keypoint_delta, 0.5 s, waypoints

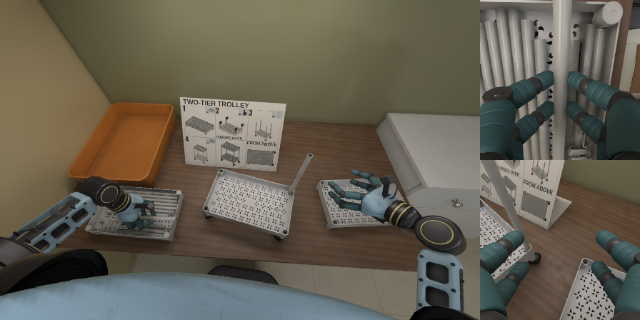R 309 505 255, -39 50 77, 89 -1 45, 70, tips 19 -43 131, 19 43 131, -19 43 131, -19 -43 131. L -329 669 205, 14 99 -1, -7 0 -100, 8, tips 18 13 130, 19 -12 131, -19 -12 131, -19 12 131. Base. Head 8 56. Camera 750, 0 83 56, 100 0 0

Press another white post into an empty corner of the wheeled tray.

R500500500505500502497500498t500500500i500500500m500500500r500500500 L500471501501501507500501491t500488494i500519490m500519491r500481491 B500500500
